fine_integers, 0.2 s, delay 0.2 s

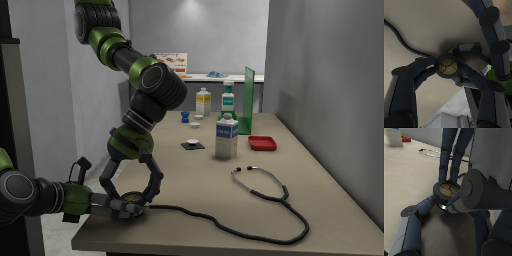R 421 -42 20, 77 59 -25, 64 -71 29, 59, tips 0 -19 146, 12 103 128, -12 12 143. L 422 -41 42, 0 1 -100, -68 -73 -1, 46, tips 0 33 145, 12 -30 146, -12 -30 146. Base. Camera 764 -541 344, -38 89 -25, 92 39 1
42064,-4175,1955,-20613,-10742,-17743,5946,0,-1887,14580,1152,10293,12830,-1151,1244,14307,42154,-4120,4215,-29112,11442,83,4593,0,3294,14490,1151,-2975,14642,-1152,-3043,14607,0,0,0

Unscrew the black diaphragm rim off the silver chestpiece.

41908,-4286,1944,-20642,-10717,-17716,4431,0,-109,13884,1151,10272,12849,-1151,-911,13248,41904,-4006,4254,-31030,-4988,-21,3084,0,2003,14230,1151,-2106,14490,-1151,-2234,14441,20,13,2
